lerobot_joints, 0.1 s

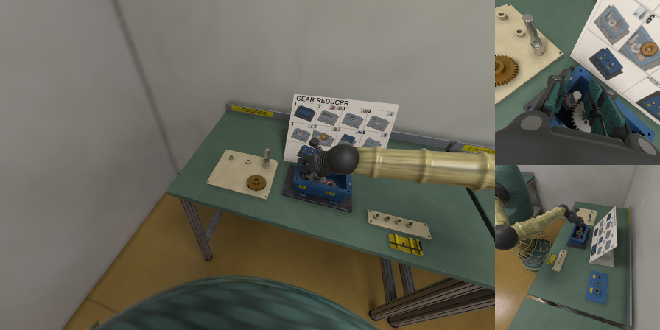R joints 100 48 67 126 44 53 72, 719 -78 109, 61 29 -74, 43 -90 1, 36. Torso joints 675. Base. Camera 129 18 666, 68 16 -72, 24 -97 0
{"j1.pos": 100.5, "j2.pos": 47.7, "j3.pos": 66.9, "j4.pos": 126.0, "j5.pos": 44.5, "j6.pos": 52.8, "j7.pos": 71.9, "grip.pos": 32, "t1.pos": 674.6, "forward.pos": 0.0, "left.pos": 0.0, "turn_left.pos": 0.0}

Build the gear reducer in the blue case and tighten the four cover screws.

{"j1.pos": 101.6, "j2.pos": 47.8, "j3.pos": 67.1, "j4.pos": 126.3, "j5.pos": 45.8, "j6.pos": 53.1, "j7.pos": 71.5, "grip.pos": 32, "t1.pos": 674.7, "forward.pos": 0.0, "left.pos": 0.0, "turn_left.pos": 0.0}
